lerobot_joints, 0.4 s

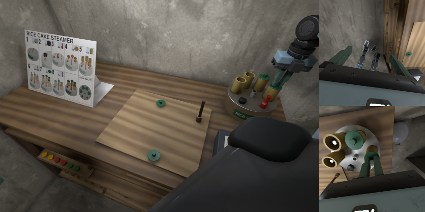R joints 77 104 -61 81 100 -83 29, 295 -722 166, 0 0 -100, -77 -64 0, 13. L joints 141 44 -93 123 114 -92 96, 376 163 291, 0 0 -100, 28 -96 0, 110. Torso joints 425. Base. Head -36 45. Camera 170 -48 536, 57 -42 -71, -59 -81 0
{"right_j1.pos": 76.6, "right_j2.pos": 104.5, "right_j3.pos": -61.4, "right_j4.pos": 80.9, "right_j5.pos": 100.2, "right_j6.pos": -82.9, "right_j7.pos": 28.6, "right_grip.pos": 11, "left_j1.pos": 141.1, "left_j2.pos": 43.5, "left_j3.pos": -92.9, "left_j4.pos": 122.9, "left_j5.pos": 114.5, "left_j6.pos": -92.4, "left_j7.pos": 95.6, "left_grip.pos": 100, "t1.pos": 425.0, "forward.pos": 0.0, "left.pos": 0.0, "turn_left.pos": 0.0, "pan.pos": -36.1, "tilt.pos": 45.1}

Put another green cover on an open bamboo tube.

{"right_j1.pos": 76.6, "right_j2.pos": 104.3, "right_j3.pos": -61.3, "right_j4.pos": 80.7, "right_j5.pos": 100.1, "right_j6.pos": -82.8, "right_j7.pos": 28.5, "right_grip.pos": 24, "left_j1.pos": 141.1, "left_j2.pos": 43.6, "left_j3.pos": -92.9, "left_j4.pos": 123.0, "left_j5.pos": 114.5, "left_j6.pos": -92.4, "left_j7.pos": 95.6, "left_grip.pos": 100, "t1.pos": 424.9, "forward.pos": 0.0, "left.pos": 0.0, "turn_left.pos": 0.0, "pan.pos": -36.0, "tilt.pos": 45.0}
